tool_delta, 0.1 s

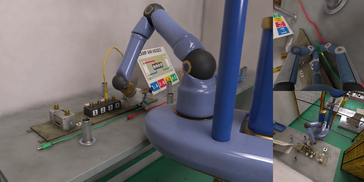R 40 407 1095, 45 66 61, -38 75 -54, 6, tips 0 -10 143, 11 5 143, -9 -4 140. Base. Camera 428, 0 29 96, 100 1 0

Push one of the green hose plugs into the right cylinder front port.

R500492493500500500494t500507497i488494494m512503497 B500500500
